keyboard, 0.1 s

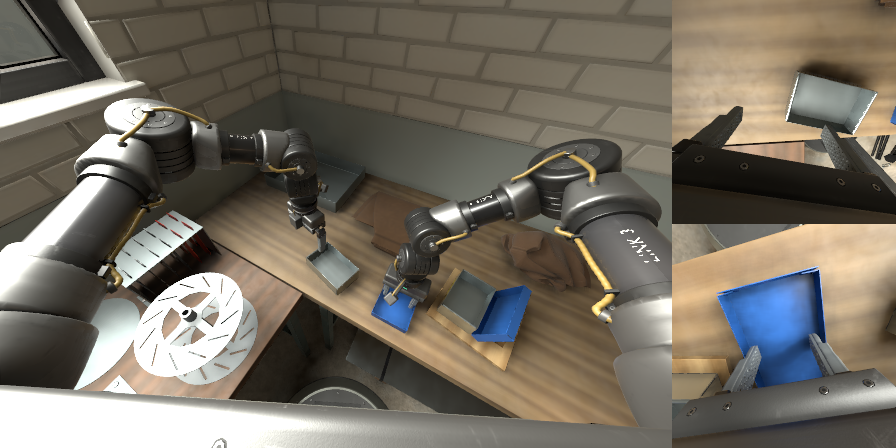R 186 642 276, 0 100 0, -87 0 50, 68. L -82 542 428, 0 100 -1, 68 -1 -73, 109. Base. Head 3 49. Camera 1422, 0 75 66, 100 0 0

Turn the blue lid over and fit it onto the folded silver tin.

R> z18 L> r4
